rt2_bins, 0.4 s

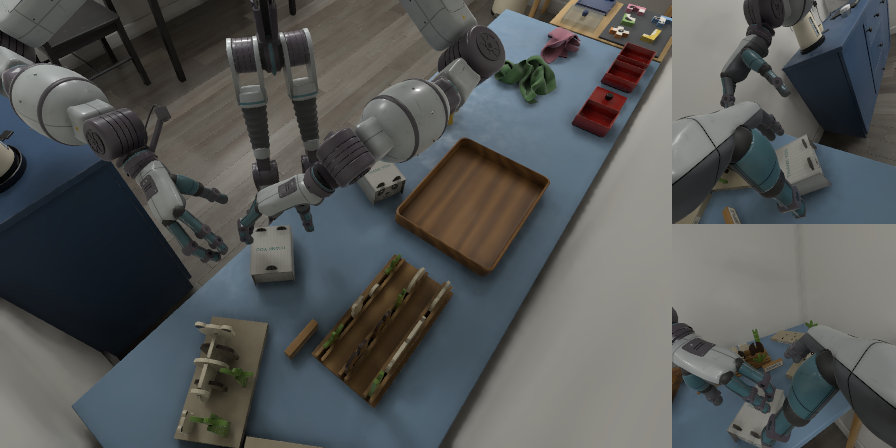R 619 -193 981, 16 65 -75, 99 -9 13, 119, tips 21 -14 151, 30 127 154, 6 130 154. L 617 -77 915, 4 -13 -99, 1 99 -13, 114, tips 21 9 153, 30 -124 155, 6 -126 155. Base. Camera 1099 -62 1631, -54 13 -83, 23 97 0

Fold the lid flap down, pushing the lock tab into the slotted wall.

0 128 128 128 128 128 128 0 128 128 128 128 128 128 128 128 128 102 196 161 96 108 195 0 128 128 128 128 124 127 128 128 128 128 128 128
